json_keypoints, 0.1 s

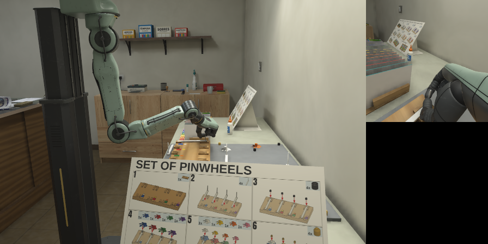R 517 231 70, -10 44 -89, 89 45 12, 0, tips 22 46 128, 25 64 130, 8 54 76, -14 52 67. Base. Camera 476 -1281 498, -5 97 -22, 100 5 -2
{"arm": {"points": [528.6, 178.1, 177.2, 507.8, 226.1, 68.7, 525.5, 235.0, 71.1], "thumb": [22.1, 45.6, 127.6], "index": [25.0, 64.0, 130.1], "middle": [8.1, 53.8, 75.6], "ring": [-13.5, 52.2, 67.2]}, "base": [0.0, 0.0, 0.000]}

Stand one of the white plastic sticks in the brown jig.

{"arm": {"points": [532.5, 177.4, 172.6, 508.7, 225.8, 64.9, 526.4, 234.7, 66.9], "thumb": [23.3, 51.0, 125.1], "index": [25.9, 58.2, 127.4], "middle": [8.1, 53.1, 76.3], "ring": [-13.5, 52.3, 67.2]}, "base": [0.2, 0.0, 0.000]}
